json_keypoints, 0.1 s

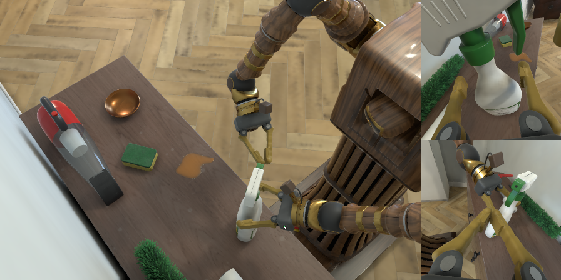R 443 -133 1007, 36 85 -37, 92 -39 0, 0. L 533 -84 953, 50 -80 -34, -85 -53 0, 100. Camera 831 174 1919, -30 -41 -86, -78 63 -3
{"right": {"points": [398.9, -235.3, 1052.1, 433.4, -129.0, 1007.1, 451.8, -136.9, 1007.1]}, "left": {"points": [473.0, 11.2, 993.9, 482.0, -116.3, 953.2, 583.7, -52.6, 952.8]}}

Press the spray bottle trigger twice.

{"right": {"points": [405.6, -230.7, 1051.4, 440.0, -124.4, 1006.5, 458.4, -132.2, 1006.5]}, "left": {"points": [473.4, 11.8, 994.8, 498.5, -105.1, 953.7, 566.5, -63.1, 953.4]}}
